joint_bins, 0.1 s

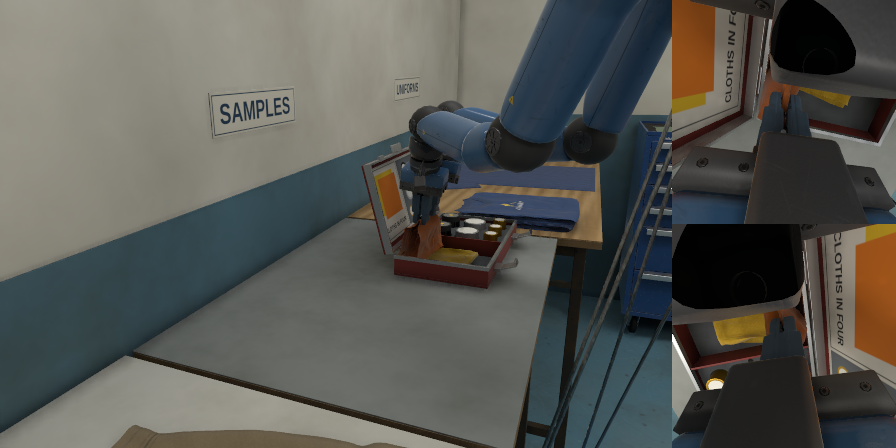R joints 9 11 91 16 -99 -106, 519 -228 129, 8 26 -96, 98 16 13, 3. L joints -40 25 70 4 -80 -42, 508 -160 130, 16 -22 -96, -98 -16 -13, 8. Torso joints 798. Base. Camera 0 891 457, 56 -78 -28, -82 -57 -3

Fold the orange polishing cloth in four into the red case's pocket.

129 123 131 128 133 126 2 126 124 130 125 132 130 20 128 128 128 128
